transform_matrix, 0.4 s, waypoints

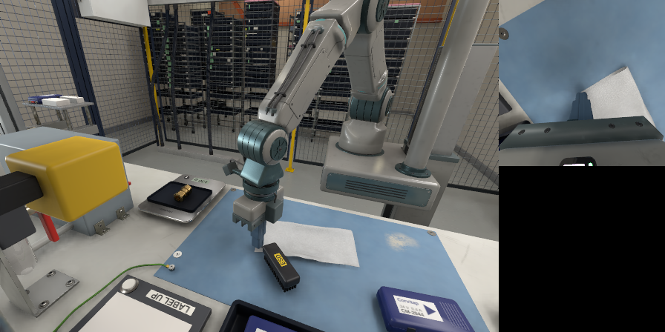R 275 522 25, 0 0 -100, -31 -95 0, 0. Camera 167 887 379, 31 -85 -42, -94 -35 2
matrix: 0.952 -0.307 0.001 0.275 -0.307 -0.952 0.002 0.522 0.001 -0.003 -1.000 0.025; gripper: 0.000

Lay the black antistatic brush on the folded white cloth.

matrix: 0.911 -0.413 0.002 0.265 -0.413 -0.911 0.003 0.529 0.001 -0.003 -1.000 0.068; gripper: 0.040
